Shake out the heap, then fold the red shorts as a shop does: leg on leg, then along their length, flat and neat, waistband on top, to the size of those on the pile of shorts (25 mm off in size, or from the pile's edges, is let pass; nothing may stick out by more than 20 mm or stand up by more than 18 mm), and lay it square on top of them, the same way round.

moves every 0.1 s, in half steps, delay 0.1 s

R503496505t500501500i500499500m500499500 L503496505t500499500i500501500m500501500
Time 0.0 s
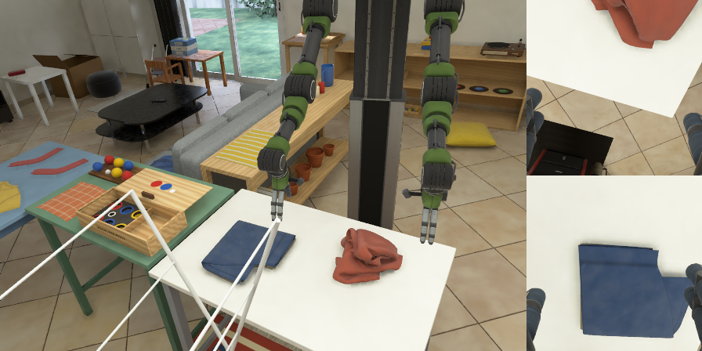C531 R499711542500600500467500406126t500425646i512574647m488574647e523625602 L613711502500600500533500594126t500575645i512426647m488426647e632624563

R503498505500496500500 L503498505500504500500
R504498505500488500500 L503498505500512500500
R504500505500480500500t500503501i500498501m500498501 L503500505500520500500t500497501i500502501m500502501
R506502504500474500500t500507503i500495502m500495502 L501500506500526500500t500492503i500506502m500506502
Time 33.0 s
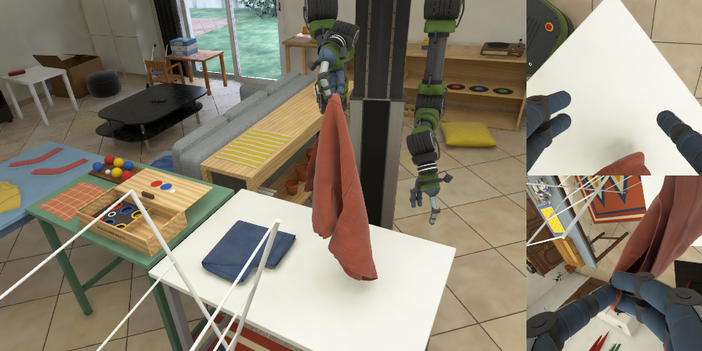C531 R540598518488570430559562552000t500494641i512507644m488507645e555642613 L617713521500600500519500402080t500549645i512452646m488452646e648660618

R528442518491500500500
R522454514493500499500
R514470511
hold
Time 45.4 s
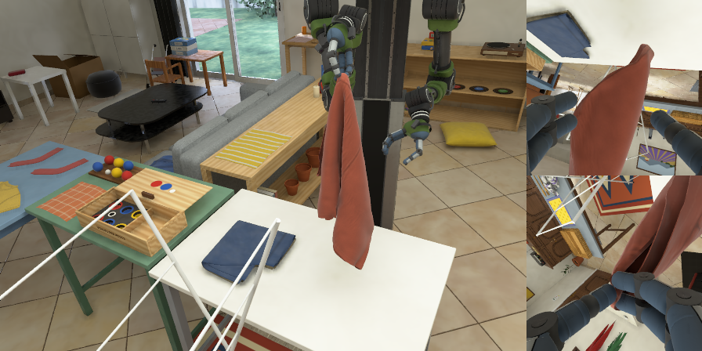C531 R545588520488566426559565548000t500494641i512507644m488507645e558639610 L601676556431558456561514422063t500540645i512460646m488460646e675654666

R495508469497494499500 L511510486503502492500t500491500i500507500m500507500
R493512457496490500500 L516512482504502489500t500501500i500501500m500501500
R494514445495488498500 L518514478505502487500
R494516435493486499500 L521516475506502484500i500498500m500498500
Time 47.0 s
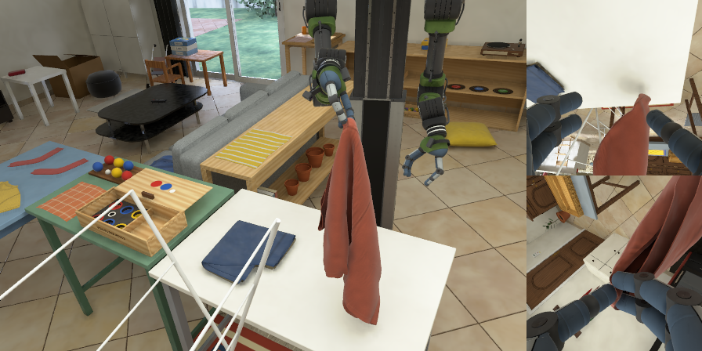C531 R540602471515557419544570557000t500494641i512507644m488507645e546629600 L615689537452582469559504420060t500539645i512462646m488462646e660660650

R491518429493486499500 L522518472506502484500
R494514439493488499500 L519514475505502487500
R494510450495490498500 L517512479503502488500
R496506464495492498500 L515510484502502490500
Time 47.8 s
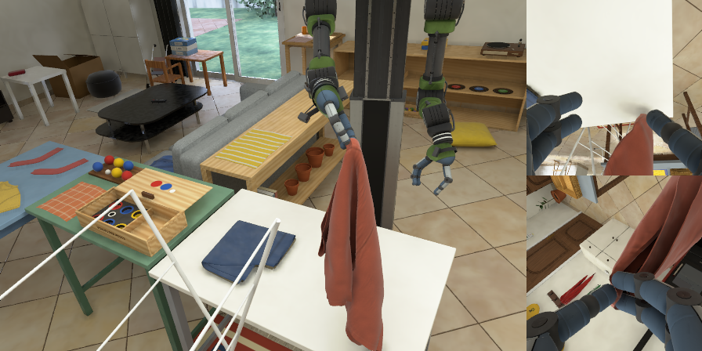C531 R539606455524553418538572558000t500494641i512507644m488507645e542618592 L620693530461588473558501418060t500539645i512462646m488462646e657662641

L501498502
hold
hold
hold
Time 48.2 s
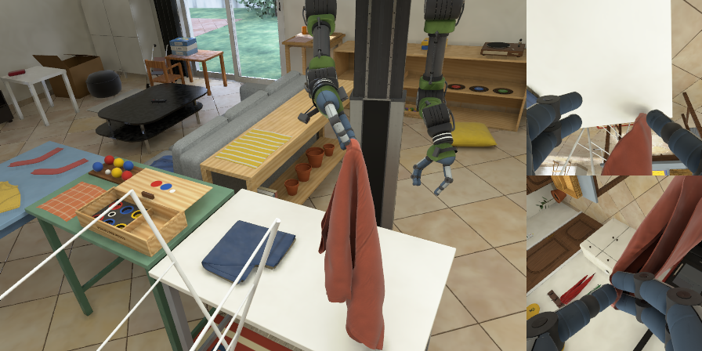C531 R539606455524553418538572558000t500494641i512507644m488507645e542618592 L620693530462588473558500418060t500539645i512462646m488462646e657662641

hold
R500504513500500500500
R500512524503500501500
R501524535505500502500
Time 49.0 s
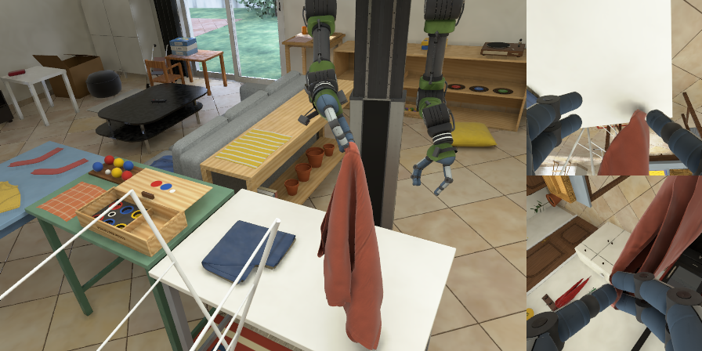C531 R539613463523557421538569561000t500494641i512507644m488507645e542626598 L620693530462588473558500418060t500539645i512462646m488462646e657662641

R503556572512500503500
R503560578514502502500
R502564581514502502500
R502568585514502502500
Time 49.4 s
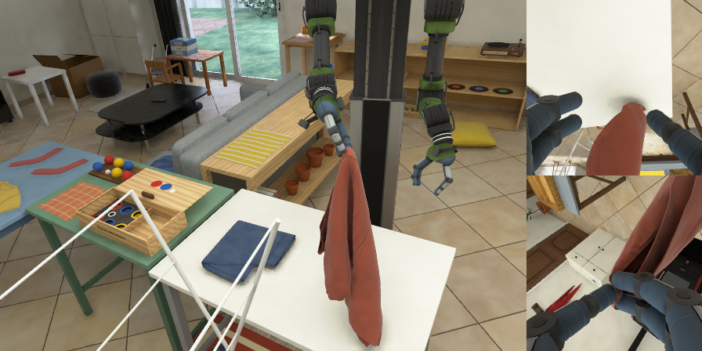C531 R540621472522562425537566565000t500494641i512507644m488507645e543632603 L620693530462588473558500418060t500539645i512462646m488462646e657662641

R503570587515502504500
R503572587515502504500
R503572587515502504500
R503570587515502504500
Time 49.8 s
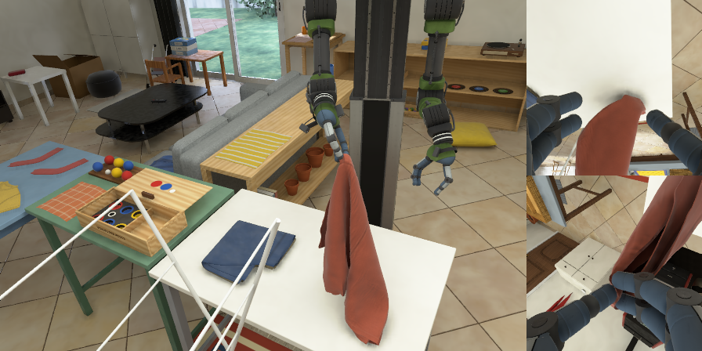C531 R540634487520569430537561570000t500494641i512507644m488507645e545643616 L620693530462588473558500418060t500539645i512462646m488462646e657662641

R502570585517502503500
R503568582517502503500
R503566578514502502500
R503562573512502503500
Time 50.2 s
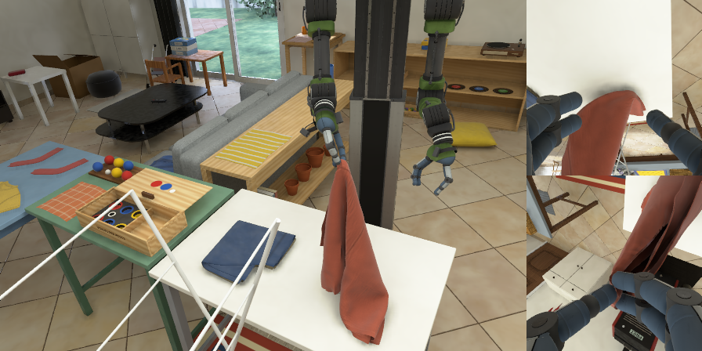C531 R541644498518574435537556574000t500494641i512507644m488507645e545649624 L620693530462588473558500418060t500539645i512462646m488462646e657662641

R502556570512502503500
R503550563512502503500
R501544555510502502500
R501538546510502502500
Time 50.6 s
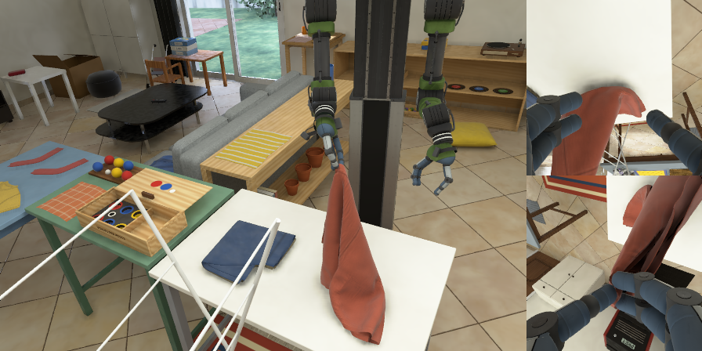C531 R541654509516579440537551578000t500494641i512507644m488507645e547654634 L620693530462588473558500418060t500539645i512462646m488462646e657662641

R501530539
R501518526
hold
hold
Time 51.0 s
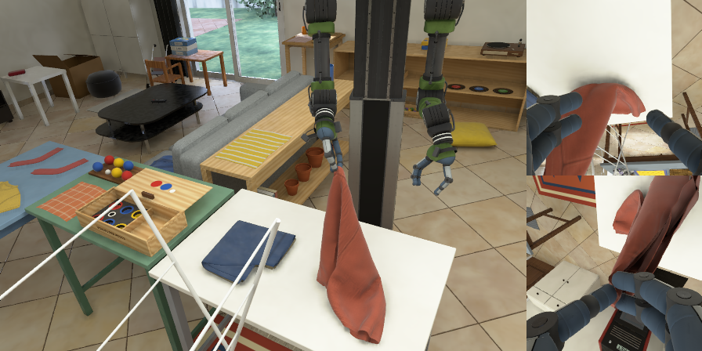C531 R541658513515581443537549579000t500494641i512507644m488507645e547656639 L620693530462588473558500418060t500539645i512462646m488462646e657662641

hold
hold
hold
hold
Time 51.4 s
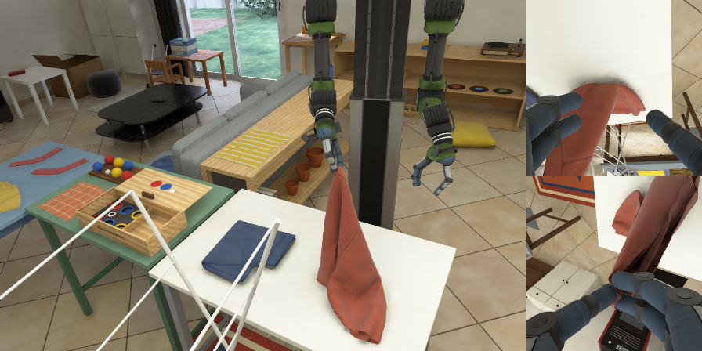C531 R541658514515581443537549579000t500494641i512507644m488507645e547656639 L620693530462588473558500418060t500539645i512462646m488462646e657662641

R500498504
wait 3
R502508510503502501500
R505518520504502500500
R508530532507502501500
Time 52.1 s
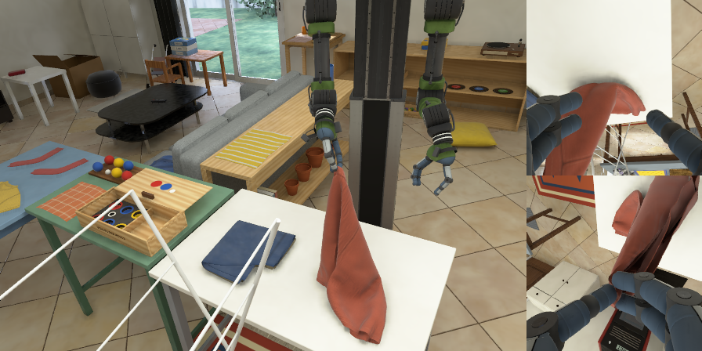C531 R541659514514581443537549579000t500494641i512507644m488507645e548656639 L620693530462588473558500418060t500539645i512462646m488462646e657662641

R510540540509504500500
R511550548510504502500
R512558554512504501500
R513566560512506501500
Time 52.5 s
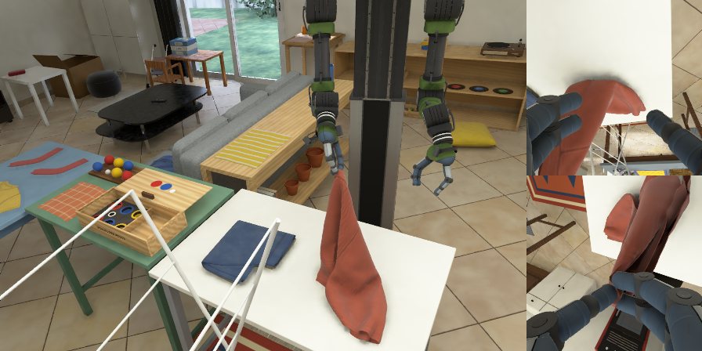C531 R543666520513584447538545581000t500494641i512507644m488507645e549658645 L620693530462588473558500418060t500539645i512462646m488462646e657662641

R513572567514506502500
R513578571514506502500
R513582576517506503500
R512588578517508503500
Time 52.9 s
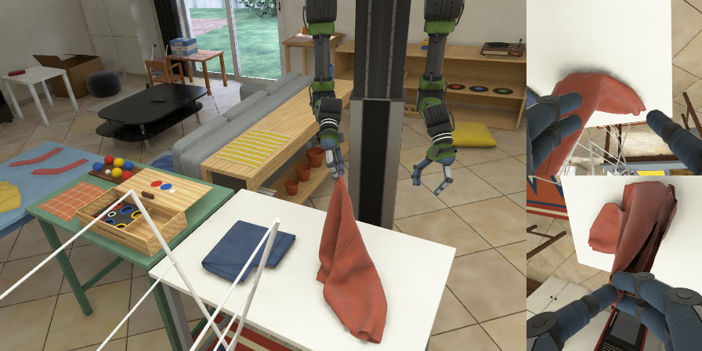C531 R545675528511587452540541582000t500494641i512507644m488507645e550660652 L620693530462588473558500418060t500539645i512462646m488462646e657662641

R514590582519508502500
R515594584519508502500
R513596584521508501500
R511598585523508502500
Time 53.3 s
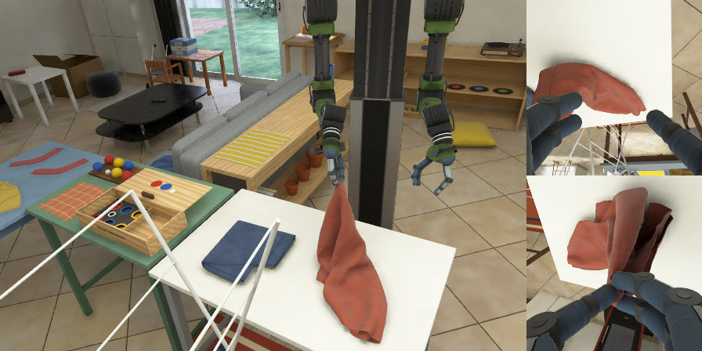C531 R547691542508592461543532584000t500494641i512507644m488507645e551662665 L620693530462588473558500418060t500539645i512462646m488462646e657662641

R508598584524510504500
R507596585526510503500
R506596583526510503500m500482491
R505592582525510502500
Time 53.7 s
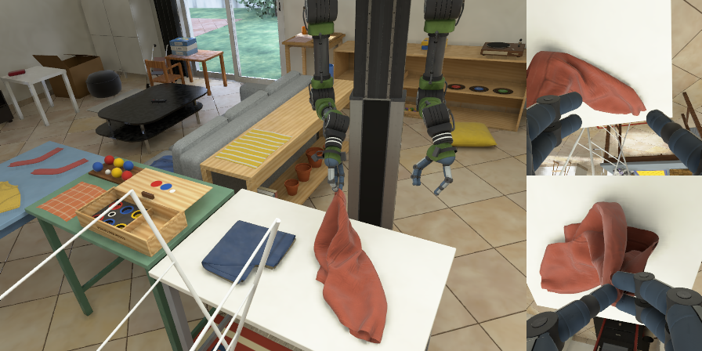C531 R548707555504596473547522585000t500494641i512507644m488507645e551662672 L620693530462588473558500418060t500539645i512462646m488462646e657662641

R504590580523510502500
R501586579523510502500t500520488i500483491
R502582574521508503500
R499576569521508503500
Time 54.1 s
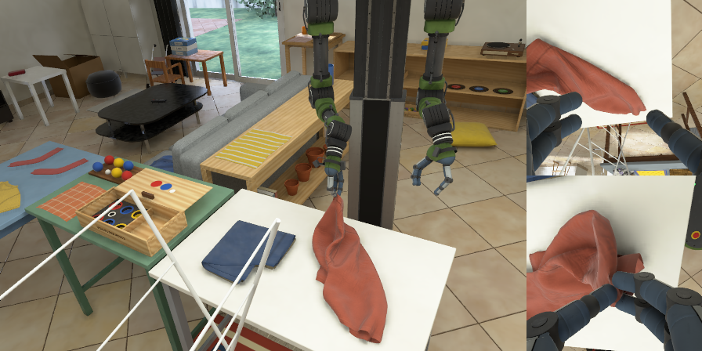C531 R549721567502599485552512585000t500494641i512507644m488507645e550662677 L620693530462588473558500418060t500539645i512462646m488462646e657662640

R499572564519508502500
R498564558517508503500
R500558551516506501500
R498548543512504501500
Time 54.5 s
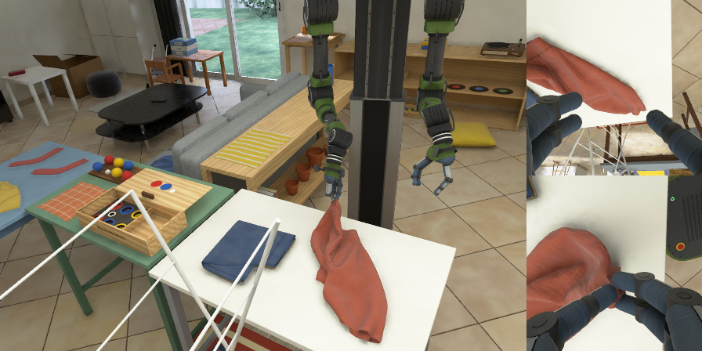C531 R549732577500600495555504583000t500494641i512507644m488507645e550661679 L620693530462588473558500418060t500539645i512462646m488462646e657662640

R499538536512504501500
R498524525
hold
hold
